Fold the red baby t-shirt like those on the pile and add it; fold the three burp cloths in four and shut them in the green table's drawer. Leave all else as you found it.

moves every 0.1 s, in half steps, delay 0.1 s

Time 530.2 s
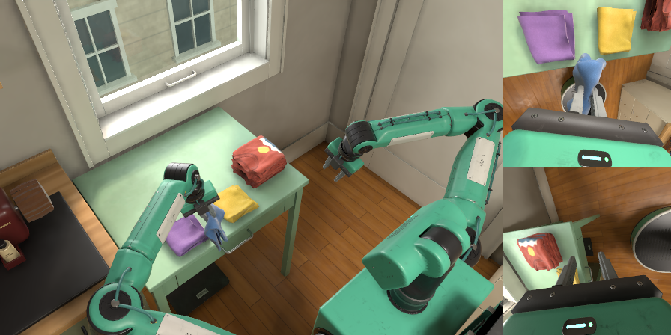C548 R568741464480595524561531427044e670687467 L473747424525596511587472540014e438692326

hold
hold
hold
hold
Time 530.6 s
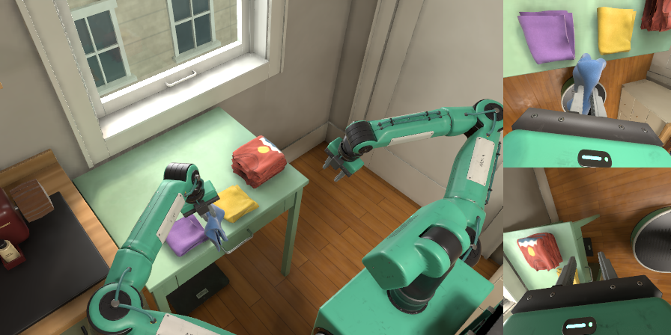C548 R568741464480595524561531427044e670687467 L472747424525596511587472540014e438692326

hold
hold
hold
hold
R492512488501500506500
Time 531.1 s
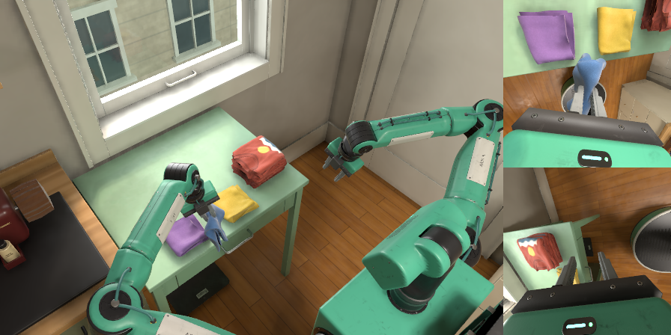C548 R568741464480595524561531427044e670687467 L473747424525596511587472540014e438692326

R481526479502498510500
R475534477504496514500
R472534474504496514500
R472538471504496514500
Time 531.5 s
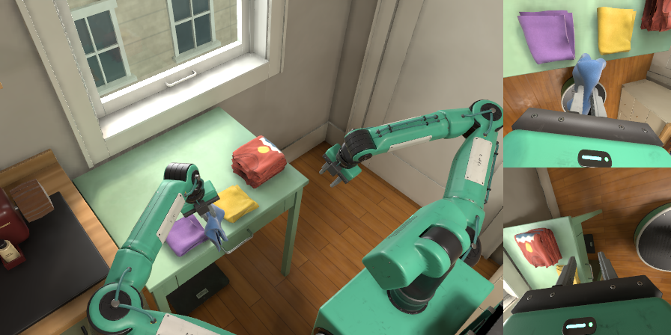C548 R564746461474593525560536428044e669688468 L472747424525596511587472540014e438692326

R467540470506496515500
R466540469504496517500
R466542466504496517500e466506516
R464544468506494515500e461510519
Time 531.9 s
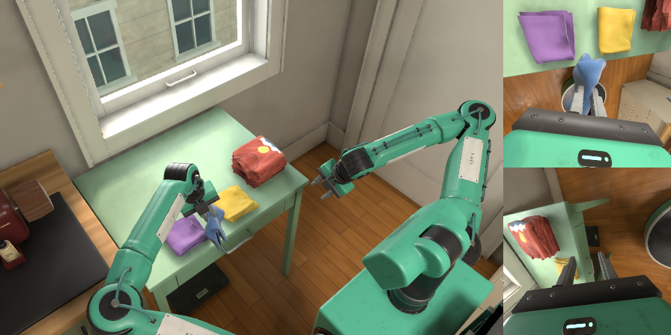C548 R557755455463589527557545431044e664691471 L472747424525596511587472540014e438692326

R461546465507494516497e448522522
R457550464508494519500e441534524
R451552465506494521500e436540525
R444556464508492522500e427552525
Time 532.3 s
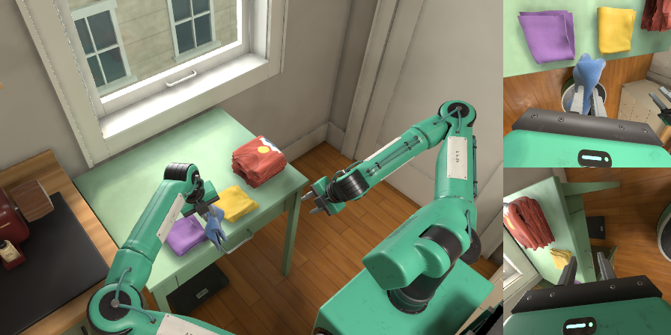C548 R548766448451582530554555436041e653695475 L472747424525596511587472540014e438692326

R437560463509490523500e417566522
R430562466511490522500
R430562468511492522497
R433558471509492520500
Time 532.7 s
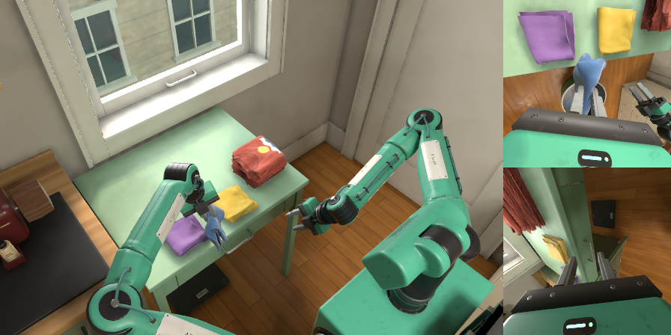C548 R534779441437571531548567443041e635708480 L472747424525596511587472540014e438692326

R435554478509492518500e436574499
R440550484509494515500e441560496
R442546489507494514500e450554492
R443542494505494512500e456548490
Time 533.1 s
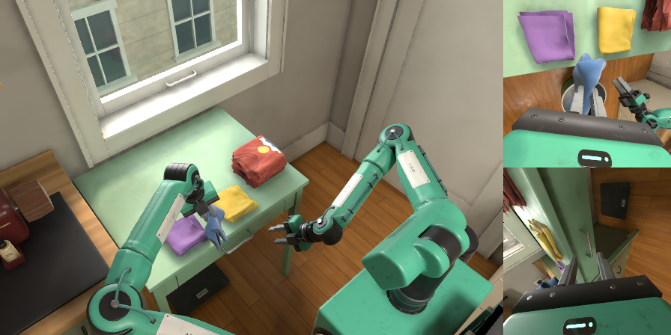C548 R520791435427561531542576450038e621724480 L472747424525596511587472540014e438692326

R443540500505494509500e459546487
R442538504505496509497e459534490
R448532506505498507497e462528489
R468518505503498503500
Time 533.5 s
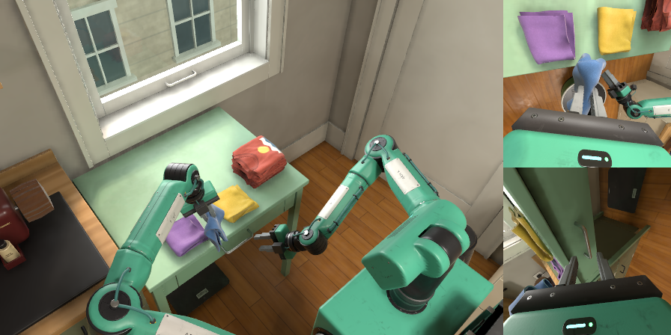C548 R508801435421554530538581455035e611733478 L472747424525596511587472540014e438692326

hold
R502498501
R503498500
hold
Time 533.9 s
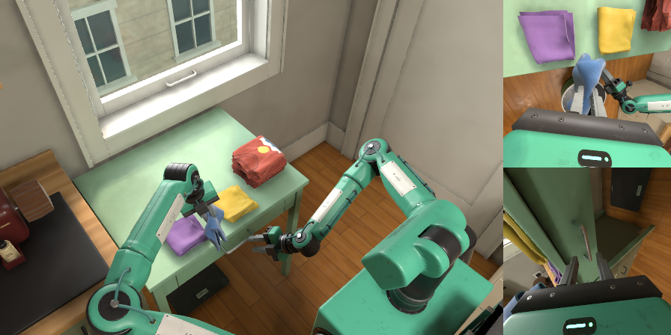C548 R504803435420552530537582456035e608735477 L472747424525596511587472540014e438692326

L501498498
hold
hold
hold
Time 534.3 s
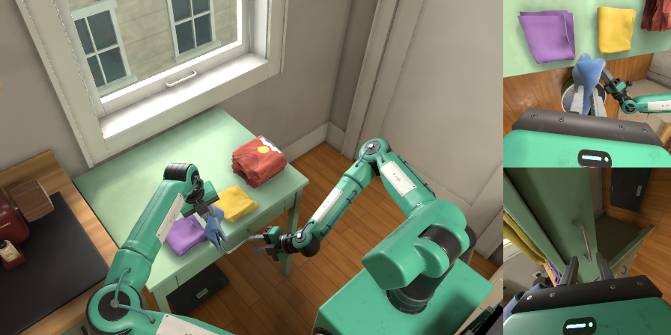C548 R504803435420552530537582456035e608736477 L472747423525596511587472540014e438692326

hold
hold
hold
hold
hold
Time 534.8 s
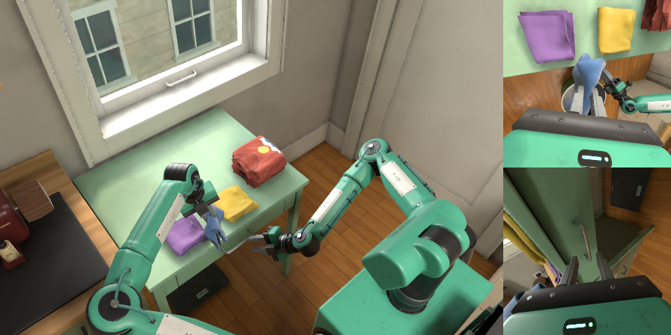C548 R504803435420552530537582456035e608735477 L472747423525596511587472540014e438692326

hold
R492506504
R482512509500500500496
R480514509
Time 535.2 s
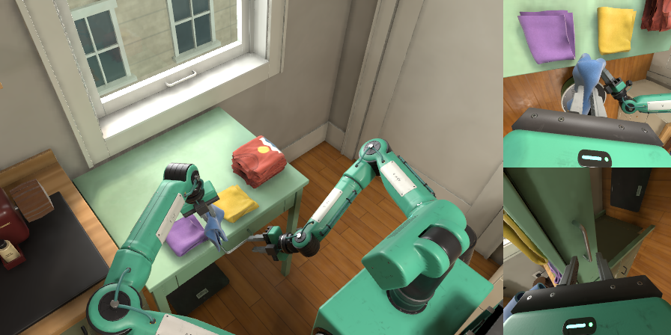C548 R503804436420552530537582456035e608736477 L472747423525596511587472540014e438692326

R480514509
R478514508
R480514509500500500496
R480514509
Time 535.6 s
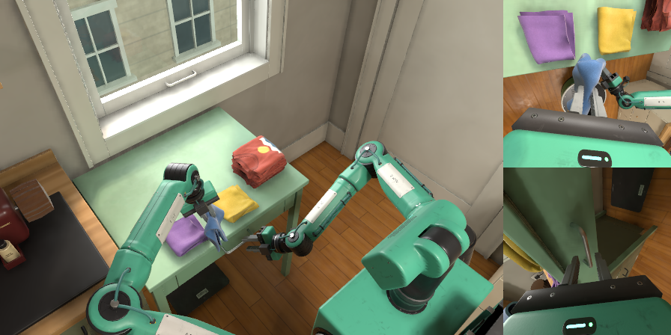C548 R498807438420552530537582456031e605738476 L472747423525596511587472540014e438692326

R480514509499500502497e484506494
R480514509
R481512510
R488506505
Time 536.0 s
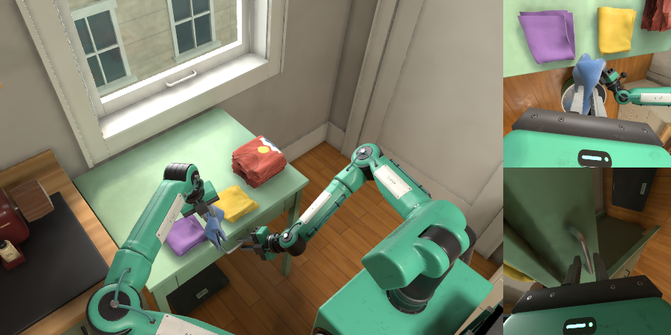C548 R493811440420552530537582456024e602739475 L472747423525596511587472540014e438692326

hold
hold
R503498500502500501488
hold
